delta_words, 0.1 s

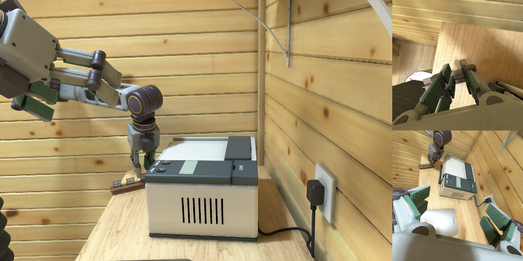R -167 70 480, 42 61 67, 90 -22 -37, 112. L -179 355 960, -15 94 30, 90 0 44, 23. Camera 414, -1 25 97, 100 4 0

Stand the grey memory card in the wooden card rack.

R right 0 tipaway 0 L down 5 close 22
